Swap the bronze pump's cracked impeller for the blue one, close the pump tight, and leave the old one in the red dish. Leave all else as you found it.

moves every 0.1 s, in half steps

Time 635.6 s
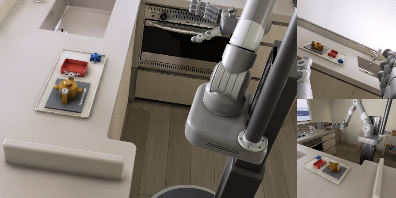C541 R578715627400507501498467594152t500408676i530590678m500590678r470590678e624630574

hold
Ri500503499r500503499
Ri500513494r500513494
Ri500521490r500521490
Ri500528482r500528482
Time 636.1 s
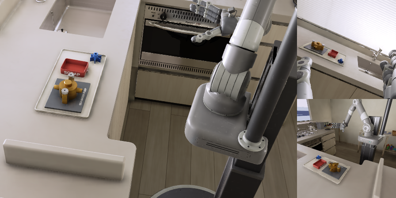C541 R578715627400507501498467594152t500408676i530606671m500590678r470606671e624630574

Ri500521485r500521485
Ri500512490r500512490
hold
Ri500508494r500508494
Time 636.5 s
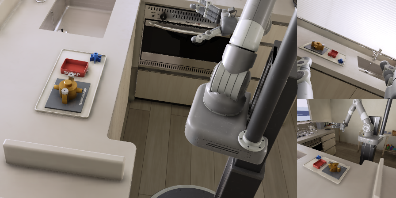C541 R578715627400507501498467594152t500407676i530618663m500590678r470618663e624630574

Rt500501500i500507494m500499500r500507494
R490500498498500498500t500509500m500491500
R476500495498502496500t500512500m500488500e466490499
R448498490496502492500t500511500m500489500e442478488
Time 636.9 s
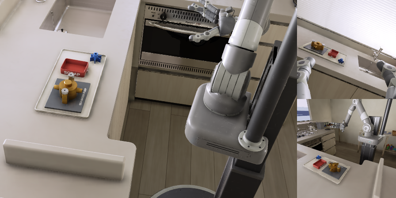C541 R575715626400509501498468595140t500416677i530624657m500580679r470624657e620629574

R417496483491504486500t500509499m500490499e431466469
R401496476489506482500t500508499m500489499
R395498472489506480500t500507500m500489500
R395498472487508480500t500507500m500488500
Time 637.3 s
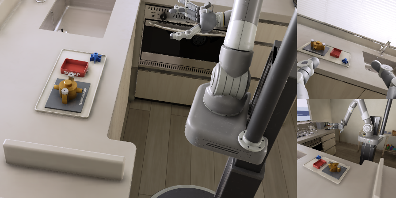C541 R552715621403522503498476597119t500425676i530624657m500568678r470624657e605621564

R393498470487508480500t500507500m500487500
R395498468489508480500t500507500m500488500
R395498466491510482500t500508500m500495500
R395500466491512482500t500508500m500497500
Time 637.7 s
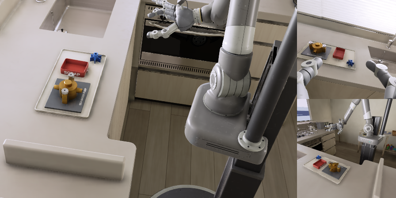C541 R529715614407535507502485599100t500433676i530624657m500556678r470624657e596614549

R395500464489512480500t500509500
R394500460489510480500t500509500
R396500458491512482500i500499501m500484499r500499501
R396502458491512482500t500501499i500500499m500499500r500500499
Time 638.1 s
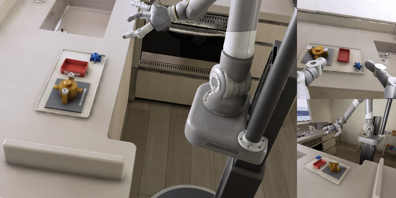C541 R505716606413549511509493599084t500441676i530624657m500549678r470624657e593612535

R396504456491512482500t500502499
R396506454493514482500t500502500i500501499r500501499
R398506452493514484500t500502500i500505496r500505496
R400508450493514484500i500505496r500505496
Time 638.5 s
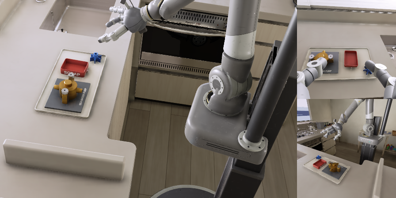C541 R483718595422560516518498598088t500443676i530624658m500554678r470624658e590611531

R400512448493514484500i500503497r500503497
R418512453493512486500
R447510466498508492500
R465508477498506494500i500503497r500503497
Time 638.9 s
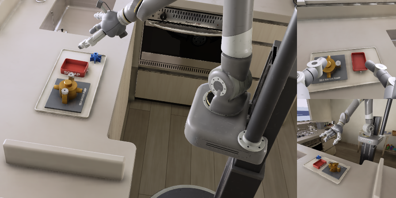C541 R468721586429568519526500597088t500443676i530622659m500554678r470622659e584612533

R469508479498506494500
R465508477498504494500
R467510475498504494500
R475508479498506496500
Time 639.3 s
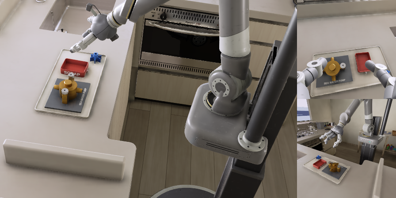C541 R461723581433571521529500596088t500443676i530623659m500554678r470623659e579613534

R481510481498506496500r500503497
R481512481498504496500i500503497
R481512481498504496500
R483512483498504496500
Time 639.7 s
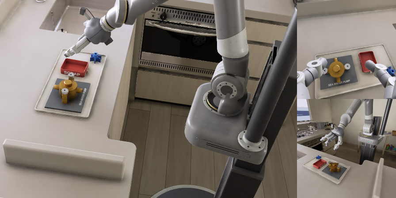C541 R457726577436573522533501595088t500443676i530622659m500554678r470622659e573614531

R483512481498504496500
R483514481500506496500e475506479
R487522474500506496500e473506475
R493534468498508494500e467508465
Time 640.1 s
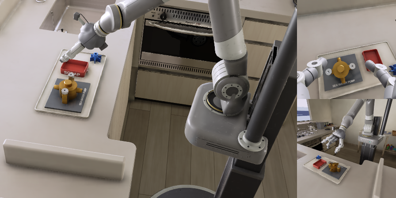C541 R454730572439576523537501593088t500443676i530622659m500554678r470622659e567616526

R499542462498508492500e464512459
R503542464498508492500e468514457
R509534474498508494500e477510465
R513524483500506496500e487506476
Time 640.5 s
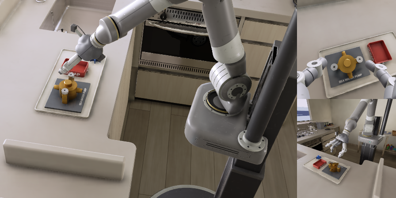C541 R455738565444579526542500591088t500443676i530622659m500554678r470622659e561618517

R510514494
R504504500500502498500
R500500500
hold
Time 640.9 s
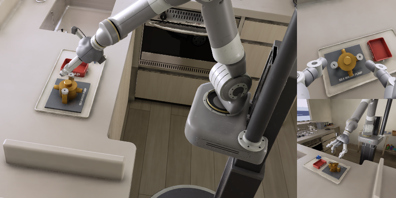C541 R456740565446580526543500590088t500443676i530622659m500554678r470622659e560618515

hold
R498500506494506500500
R496500510486516501500
R495500518474532499500
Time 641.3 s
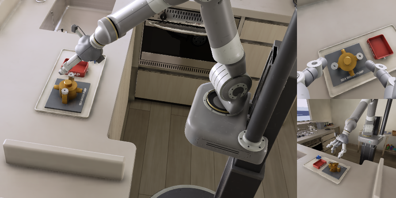C541 R455740566448582525551507586088t500443676i530622659m500554678r470622659e559619516

R493500524466546497500
R491502528462554497500
R491504528462556497500t500504500i500502498m500496500r500503498
R491506530464558495500t500512500m500488500
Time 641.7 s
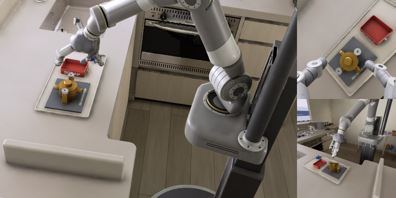C541 R454740572459589520581526552085t500444676i530622660m500553678r470623658e551623513

R491508530466560493500t500512500m500488500
R491512526468562493500t500512500i500503497m500488500
R491516524470562493500t500512500m500488500
R493520522474562493500t500512500m500488500
